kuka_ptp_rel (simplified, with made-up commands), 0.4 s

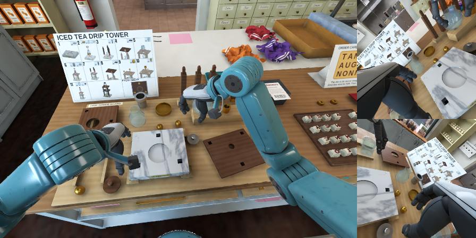R joints 42 13 -25 115 34 -98 1, 497 -88 920, 1 1 -100, 76 65 1, 44, tips 15 15 124, 24 74 125, 6 75 125. L joints 41 30 -49 143 16 -115 62, 389 129 906, 0 0 -100, -100 0 0, 96, tips 15 12 123, 23 -106 124, 6 -106 125. Torso joints 270. Base. Camera 159 -8 1319, 63 -6 -78, -10 -100 0

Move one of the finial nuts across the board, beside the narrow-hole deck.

R: PTP_REL {A1 11.44, A2 -1.35, A3 -11.70, A4 -23.54, A5 18.07, A6 13.68, A7 -21.84}
R: GRIP(43.1)
R: SET_thumb({thumb_x 0.0, thumb_y 2.3, thumb_z 0.4})
L: PTP_REL {A1 -0.05, A2 0.02, A3 -0.05, A4 -0.06, A5 -0.05, A6 0.10, A7 0.00}
